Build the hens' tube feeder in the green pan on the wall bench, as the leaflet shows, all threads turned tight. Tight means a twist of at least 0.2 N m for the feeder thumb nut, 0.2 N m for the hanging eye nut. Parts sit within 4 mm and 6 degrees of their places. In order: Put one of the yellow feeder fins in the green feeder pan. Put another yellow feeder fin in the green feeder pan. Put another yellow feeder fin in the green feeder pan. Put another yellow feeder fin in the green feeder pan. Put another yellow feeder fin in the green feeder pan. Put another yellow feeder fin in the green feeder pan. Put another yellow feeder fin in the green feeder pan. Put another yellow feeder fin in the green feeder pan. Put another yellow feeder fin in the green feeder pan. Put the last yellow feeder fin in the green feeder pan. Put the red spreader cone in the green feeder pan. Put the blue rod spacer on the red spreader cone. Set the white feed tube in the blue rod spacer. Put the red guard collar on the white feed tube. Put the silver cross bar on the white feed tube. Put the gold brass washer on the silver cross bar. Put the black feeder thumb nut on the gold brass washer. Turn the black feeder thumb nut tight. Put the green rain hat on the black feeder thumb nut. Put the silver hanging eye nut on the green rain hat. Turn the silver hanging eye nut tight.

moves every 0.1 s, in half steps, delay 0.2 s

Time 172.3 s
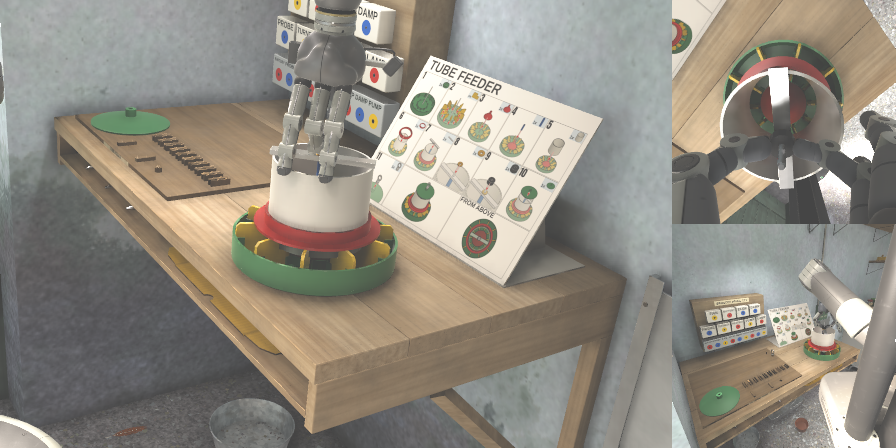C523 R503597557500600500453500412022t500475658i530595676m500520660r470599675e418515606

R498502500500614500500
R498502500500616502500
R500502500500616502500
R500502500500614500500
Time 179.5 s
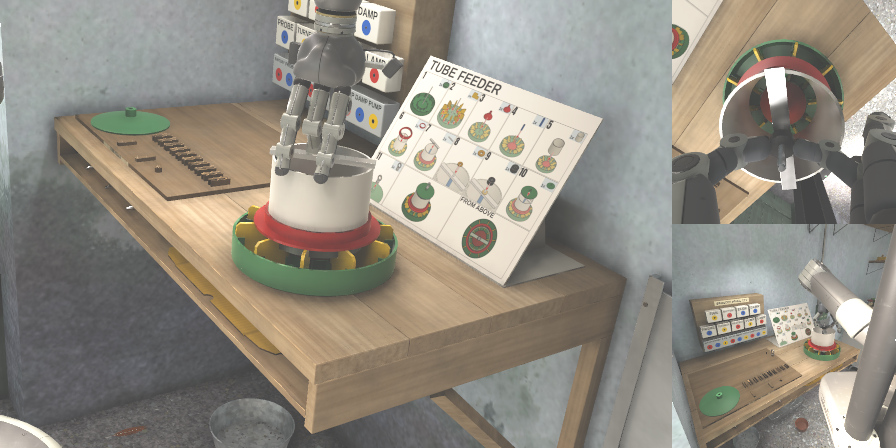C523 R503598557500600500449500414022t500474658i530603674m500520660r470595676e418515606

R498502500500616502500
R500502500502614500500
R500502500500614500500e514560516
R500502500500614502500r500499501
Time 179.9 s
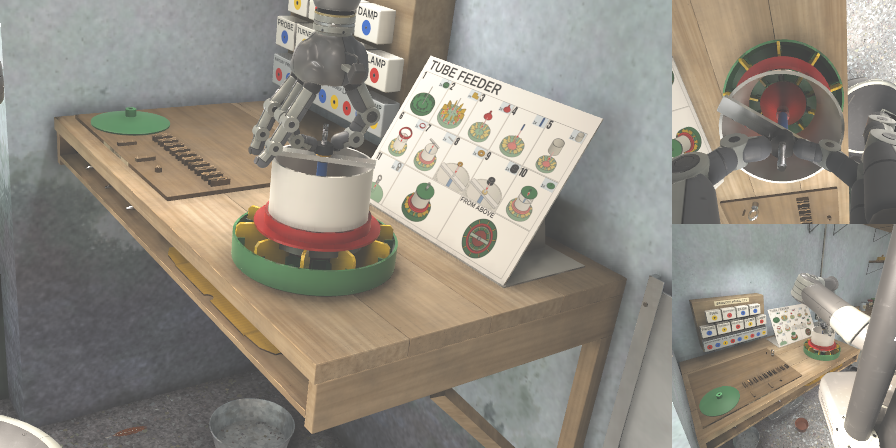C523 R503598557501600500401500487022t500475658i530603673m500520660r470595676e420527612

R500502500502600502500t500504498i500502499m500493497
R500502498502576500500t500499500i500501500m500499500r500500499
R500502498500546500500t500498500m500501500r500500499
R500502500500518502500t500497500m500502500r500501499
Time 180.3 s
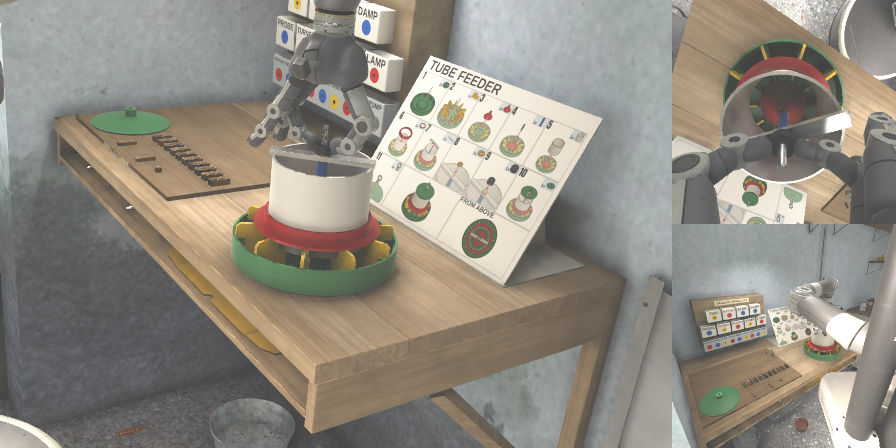C523 R503598558500600500422500562023t500475658i530603673m500521660r470595676e422538614

Rt500496500i500499500m500503499r500501500
Rt500492500i500507496m500509499r500509496
Ri500514490m500510499r500518490
Rt500496500i500517488m500507500r500517490
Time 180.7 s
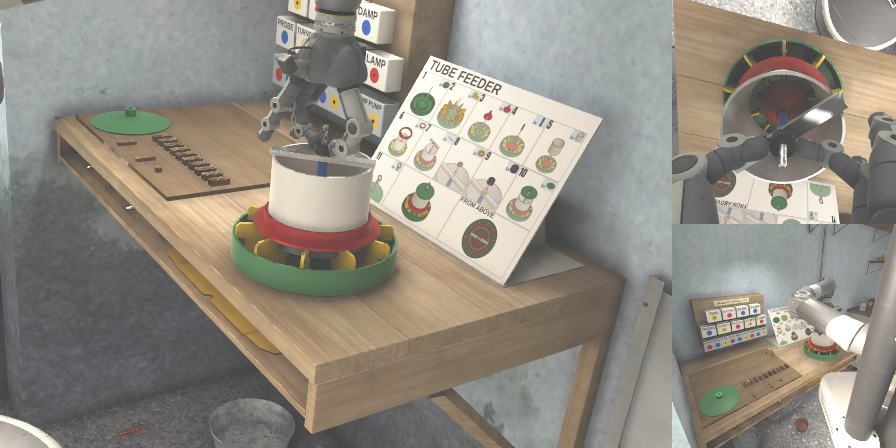C523 R503598558500600500431500573029t500471658i530603673m500524660r470596675e422539614

Rt500499500i500514489m500502500r500519488
R498498498500482500500t500501500i500510492r500514490
R498498498500458500500e496486499
R498500498500432500500i500503497r500505496
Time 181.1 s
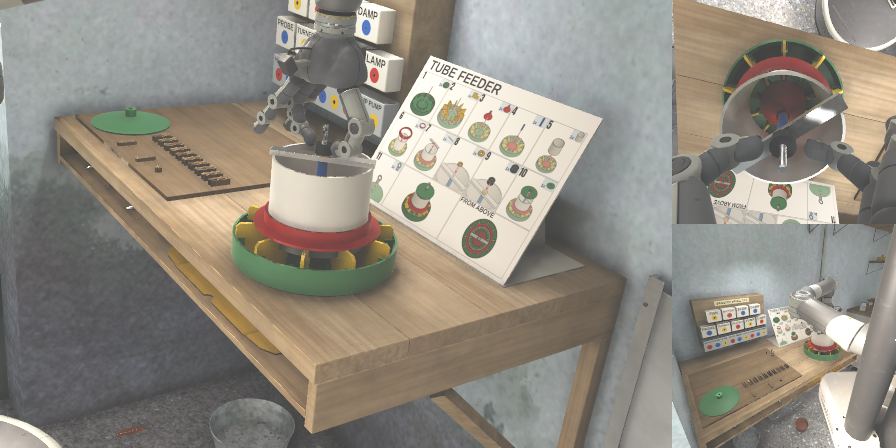C523 R503598558500600500430500571042t500466657i530620661m500531660r470617663e422538614

R500500498500406500500i500501499
R500498498500392500500
R498498498500390500500i500504496
R500500498500392500500i500504496e491452482
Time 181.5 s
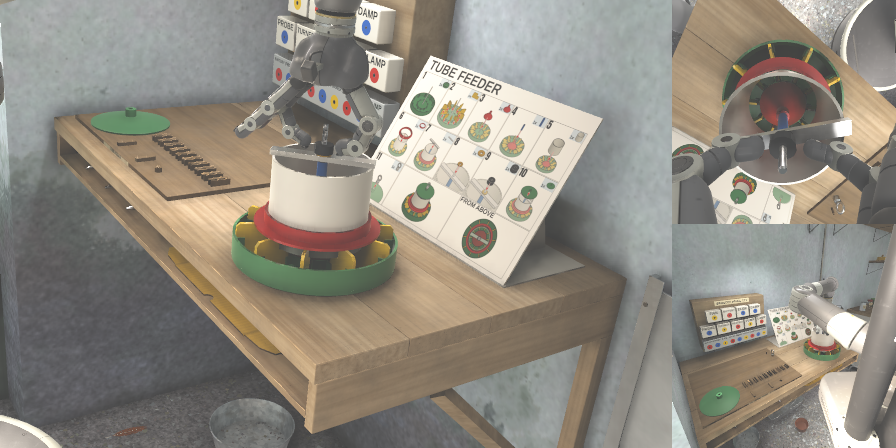C523 R503598557500600500402500518040t500467658i530622660m500531660r470625657e421529612

R500500498500392500500
R500500498500392500500
R502498498500390498500e492454474
R502498498500390498500
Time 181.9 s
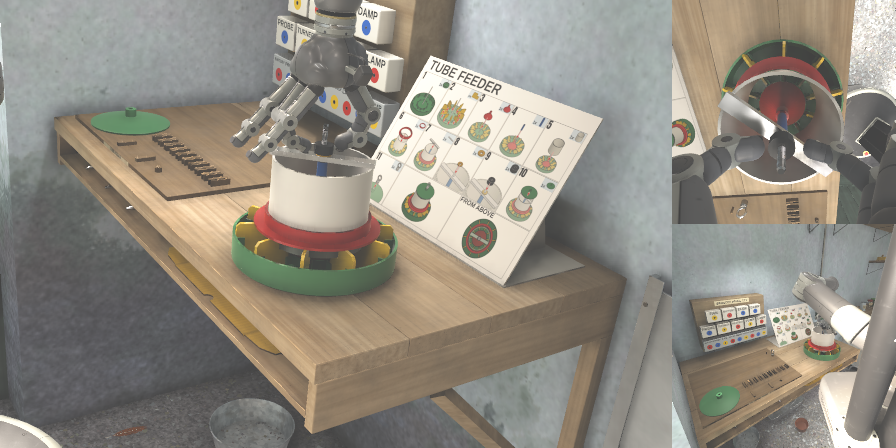C523 R503598557499600500422500438040t500467658i530622659m500531660r470625657e418517607

R500500498500392500500
R502498500500392500500
R502498500500390500500i500504496e493466467
R502500500500392500500
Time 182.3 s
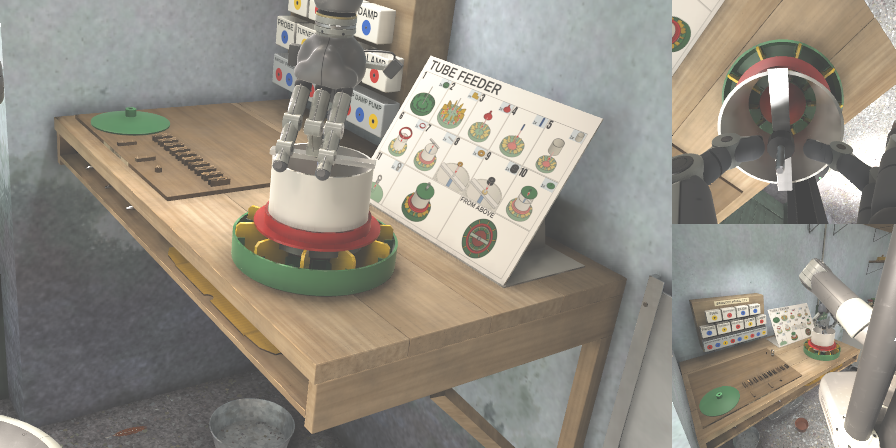C523 R503598557500600500496500400040t500467658i530622659m500531660r470625657e417507599

R502500500500392500500
R502498500500390500500
R500498500500390500500t500502500i500503497m500499500e495476469
R500500502500392500500t500505500m500496500
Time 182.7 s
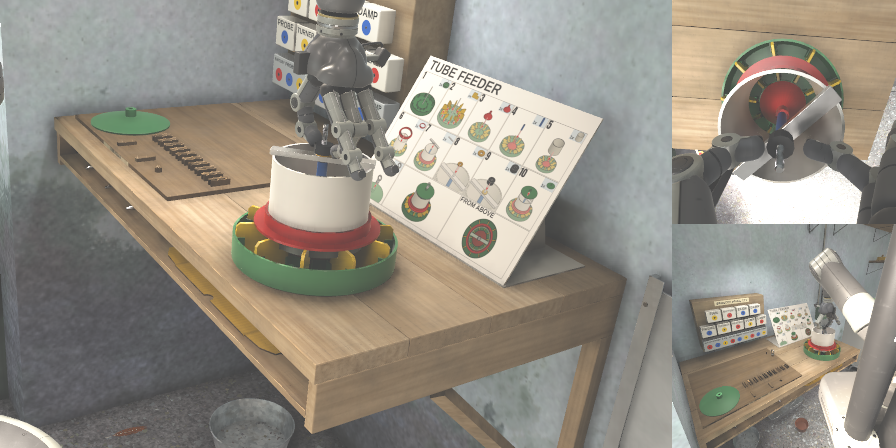C523 R504598557500600500573500431040t500467658i530622659m500531660r470625657e416501591

R499500504500392500500
R500498500500392500500t500504500i500503497m500496500
R500498500500392500500t500503500m500496500
R500500502500408500500m500496500e496488475
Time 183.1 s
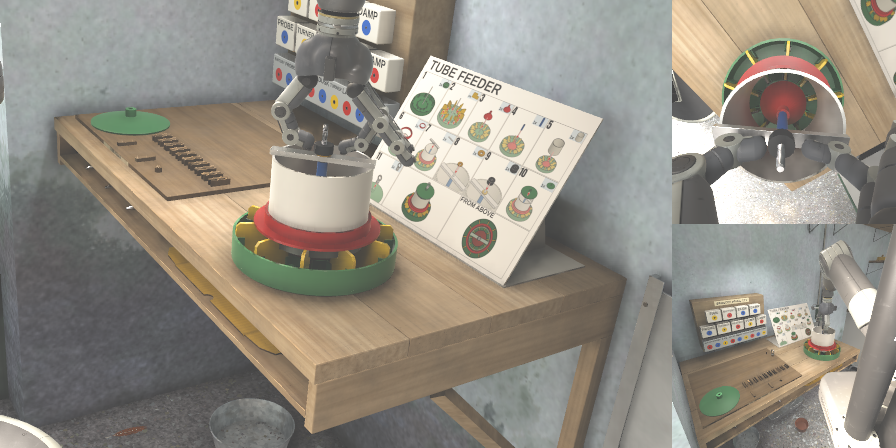C523 R504598557500600500600500510033t500471658i530621660m500528660r470625657e414496583

R500500502500432500500t500498500m500496500
R500500500500460500500m500496501
R500500500500486500500m500496501
Rm500495500
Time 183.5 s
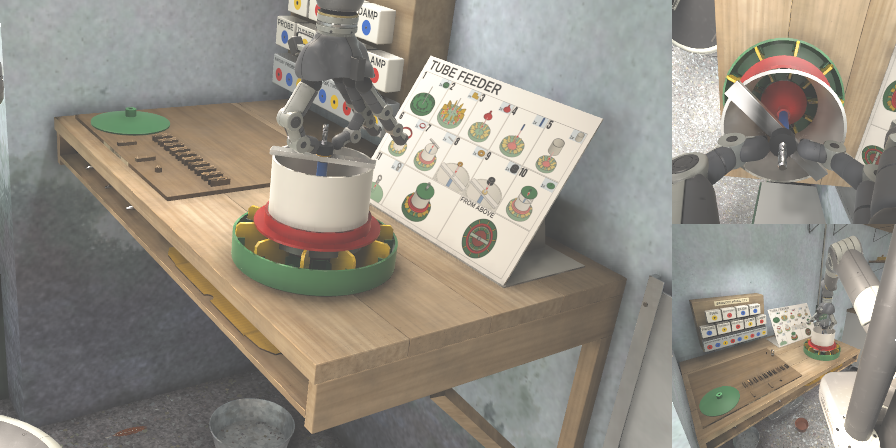C523 R504598558500600500574500567028t500472658i530621661m500523660r470625657e414494578

Rt500503499m500497498
Rt500508497i500501499m500490494r500497503
R498500498502508500500t500514495i500497502m500482490r500494506
R500500498500528500500t500515493i500494505m500478487r500491507
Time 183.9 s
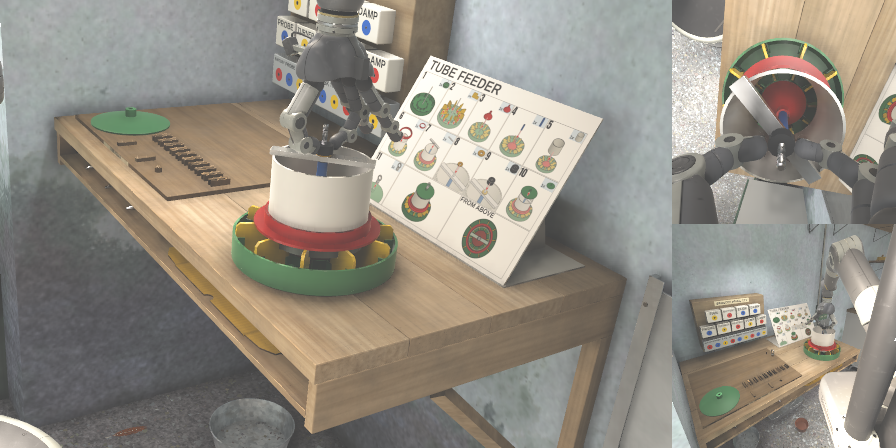C523 R504598558500600500572500569026t500471658i530621661m500521660r470625657e414494578

R500498498500554500500t500513494i500493505r500491507
R500498498500582500500t500514493i500495504m500477487r500492506
R500500498500600500500i500496503r500492505e503516535
R500500498500606498500i500494504r500492505
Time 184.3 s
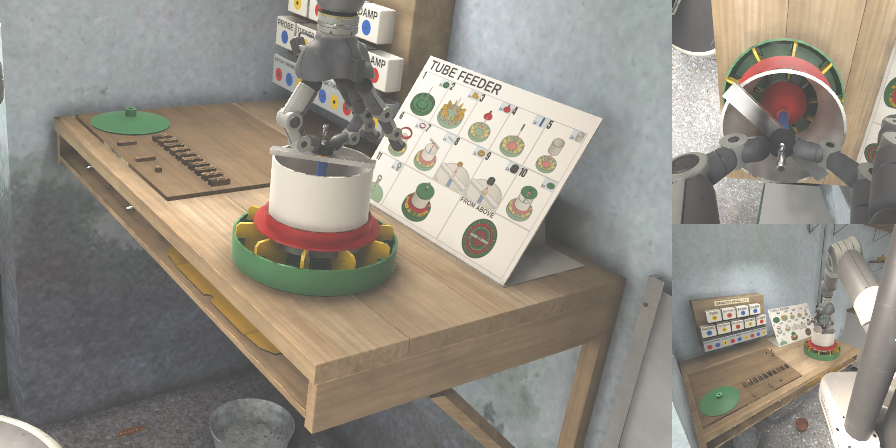C523 R504598558499600500590500544022t500474657i530612667m500520659r470615665e414495581

R500500498500606498500t500514493i500497502r500492505
R500500498500608500500r500492505e506524539
R500500498500608500500i500499501r500492505
R500500498498608500500
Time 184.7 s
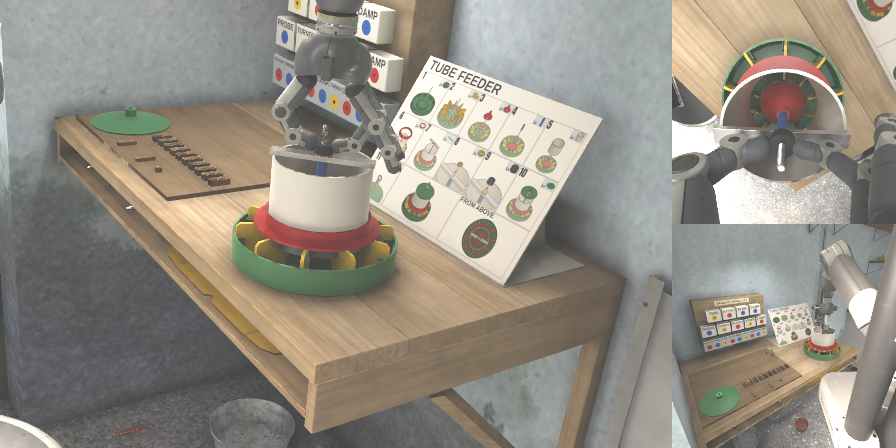C523 R503598557500600501593500464022t500474657i530607671m500520659r470606671e415500590

R500500498500608500500
R500500498500608500500i500500499m500477487r500498501e506534539
R500500498498602500500
R502500498498580500500t500515493i500500499
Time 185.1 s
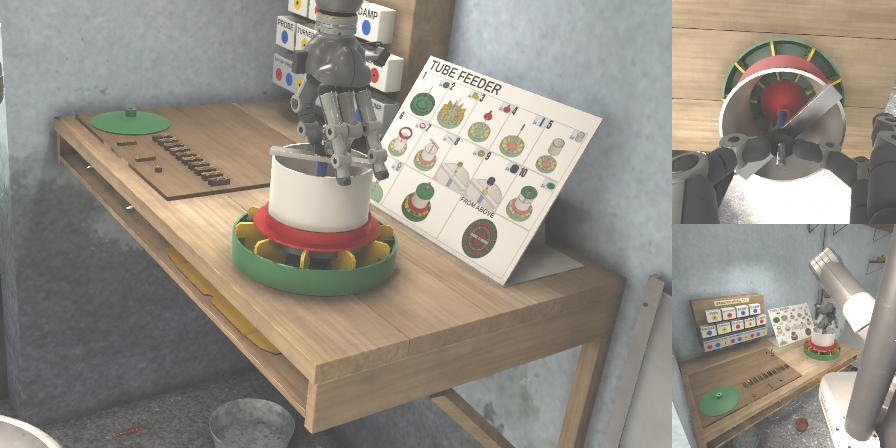C523 R503598557500600501536501407022t500474657i530607671m500520659r470599675e416506598

R502500498500556500500i500494503r500499500
R502502498500528500500i500492505
R505502497
R505502497i500494503r500498501
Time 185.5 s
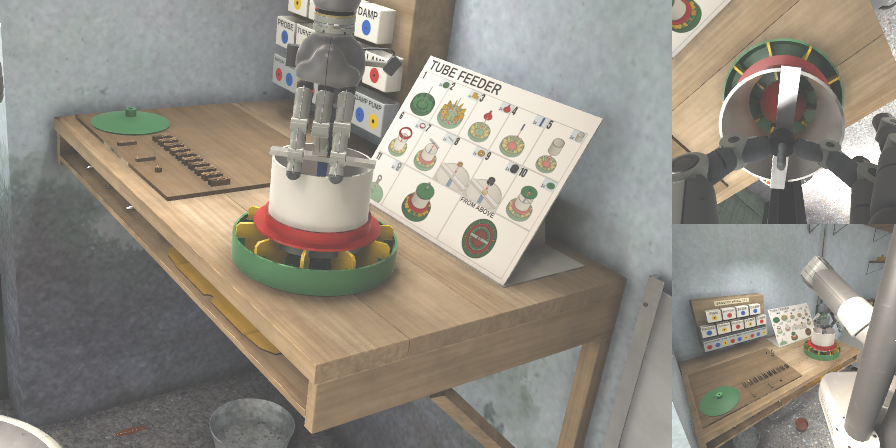C523 R503598557500600500484500401022t500474657i530604672m500520659r470598675e417510602

Ri500498501r500497501
R505502497500508502500
R505502497500530502500i500499500
R505502497500540500500
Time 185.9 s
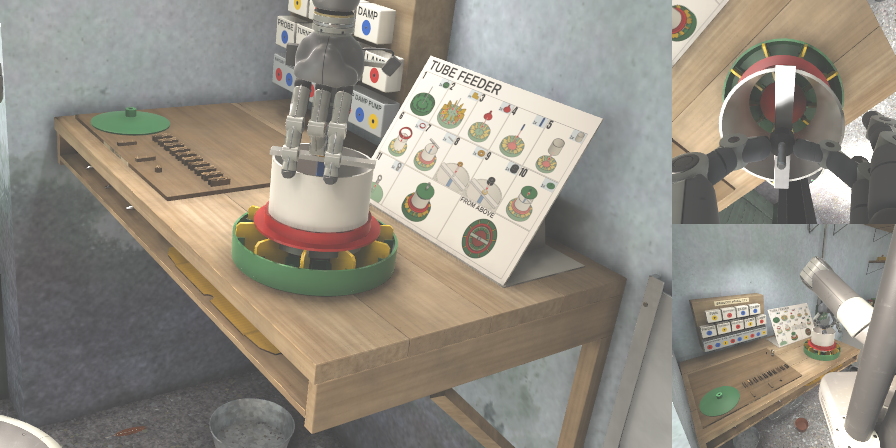C523 R503598557501600500482500402022t500474657i530597676m500520659r470595676e417510602

R501504496500526500500
Ri500498500m500476486
hold
R500504498
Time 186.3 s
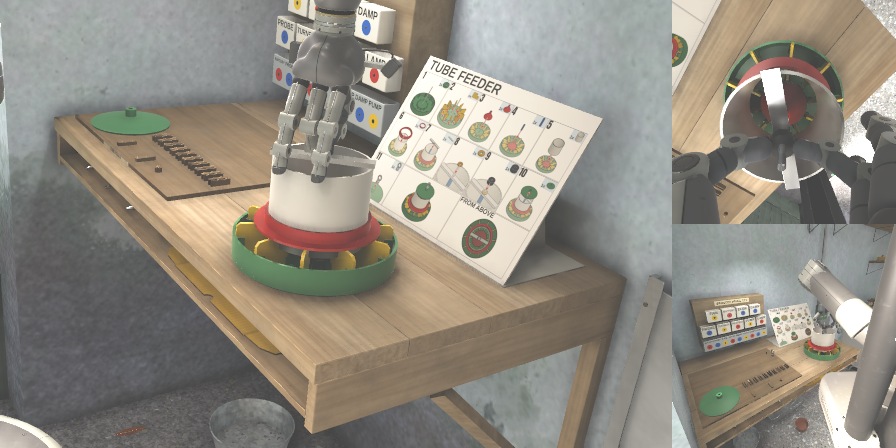C523 R503598557501600500462501407021t500475657i530596676m500520660r470594676e417512604

R500504498500512502500
R498504498500550502500e507530517
R498504498500572502500
R498506500500548502500
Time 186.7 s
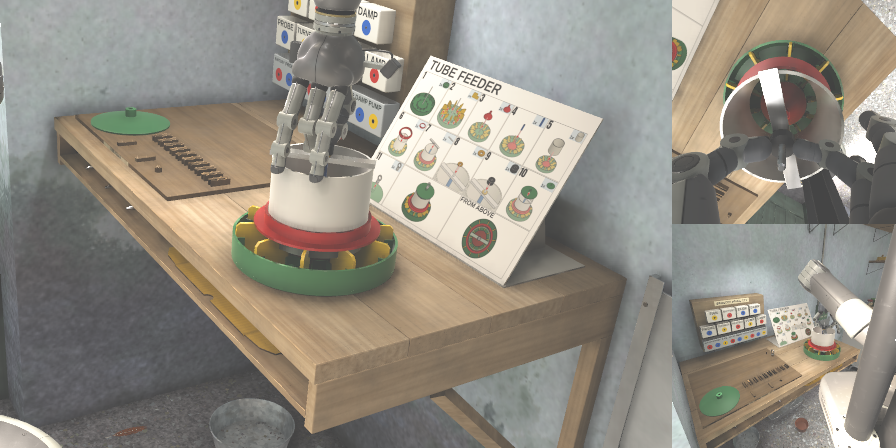C523 R503597557500600501454501411020t500475657i530594676m500519660r470594676e418514605

hold
hold
R498508500500526502500
R498508500500546500500
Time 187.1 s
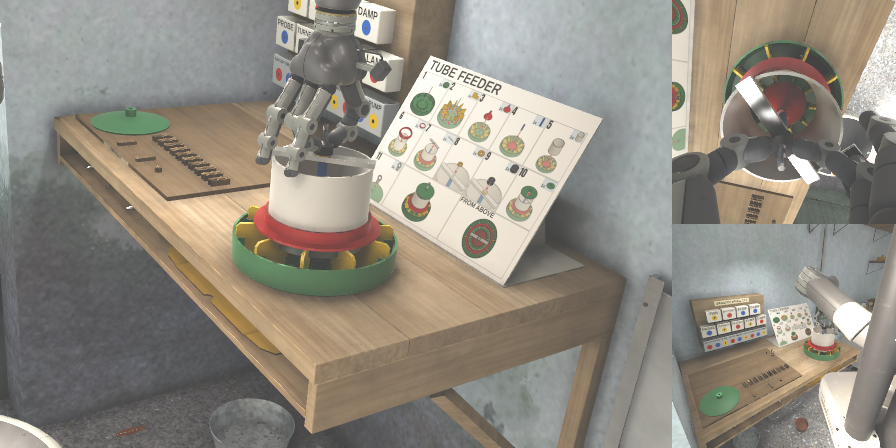C523 R503597557500600500431500428021t500475657i530594676m500519660r470594676e418517607

R498508500500532500500
R498508502500512502500
hold
hold
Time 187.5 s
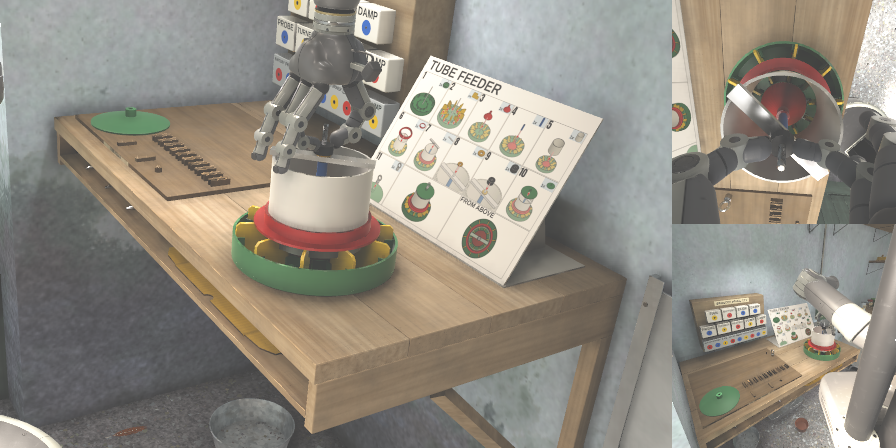C523 R503597557501600500418501443021t500475657i530594676m500520660r470594676e419519609

Rt500507497m500487494
Rt500499500m500499500
Rt500498500m500501500
R498508502t500497500m500503500
Rt500496500m500504500
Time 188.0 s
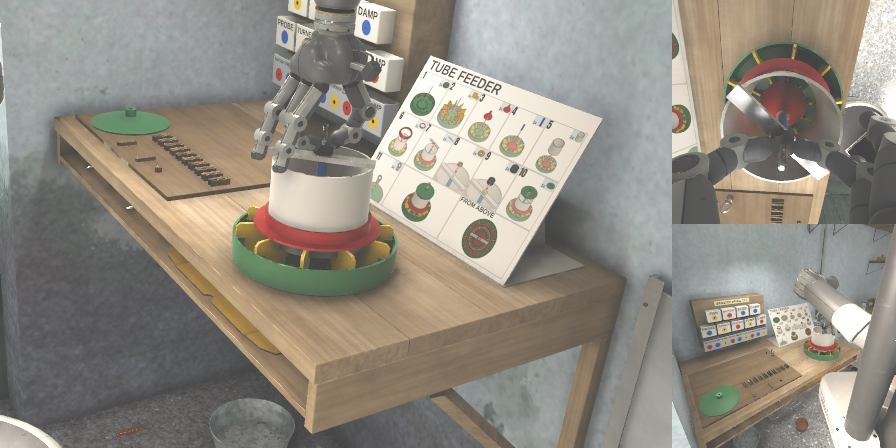C523 R503597557501600500417500444022t500474657i530594676m500520660r470594676e419520609

Rt500494501i500509496m500508500r500509496
Rt500494501i500516492m500508500r500519490
Rt500498501i500522488m500505500r500523486
Rt500501501i500519488m500501500r500519487
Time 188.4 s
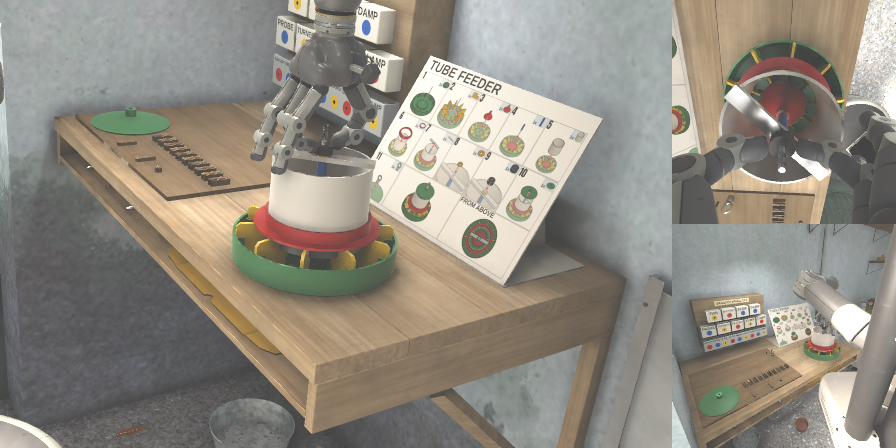C523 R503598557500600500417500444032t500470657i530598674m500525660r470598675e419520609

Rt500502500i500514489r500512491
R500490500t500499500m500501500r500508493
R500470500t500499500i500505496
R498448500i500508493r500502498
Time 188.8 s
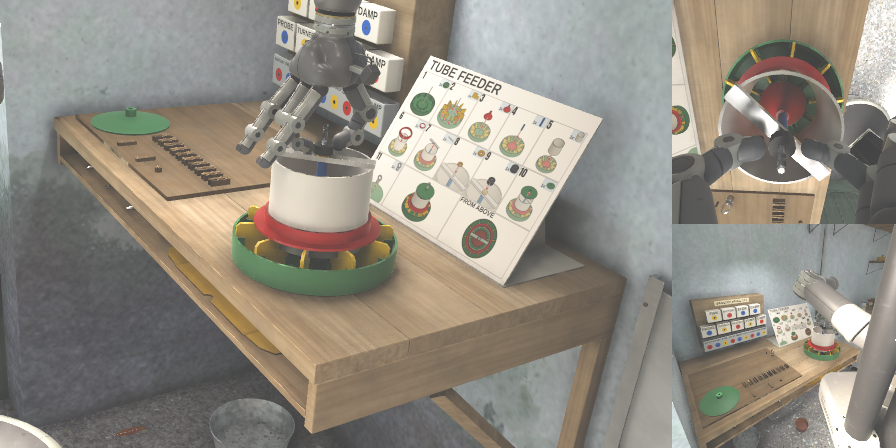C523 R503598557500600500417500444035t500470658i530619662m500528660r470621660e419519608

R498432500r500505496
R487438518500494500500t500501500i500504496m500497499r500505496
R467460545500484500500t500505499i500499501m500491497r500501499
R448482575500474502500t500502500i500499500m500497499r500501499e441470554
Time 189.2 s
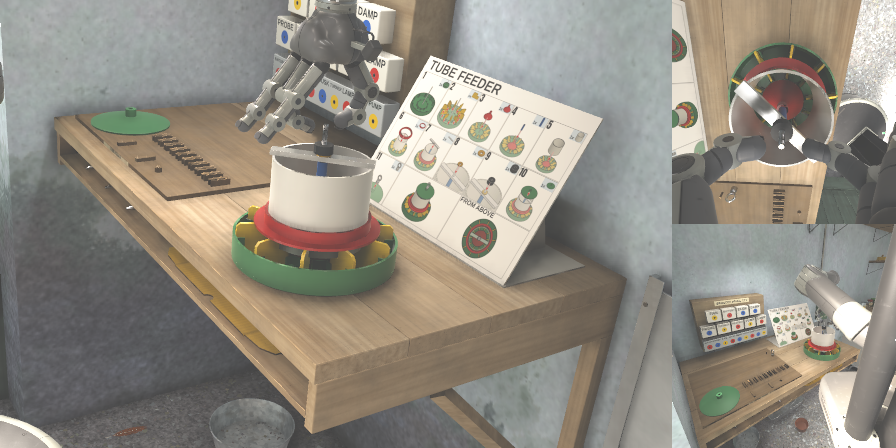C523 R502586557500600500417500444037t500469658i530625657m500529660r470622659e415512607

R433500595500468502500t500506498i500499501m500492497r500498502
R427516604500466502500t500499500i500503497m500499501r500503497
R425522604498466502500t500503499i500501499m500494499r500500499
R426526602498464502500t500499501i500504496m500504502r500503497
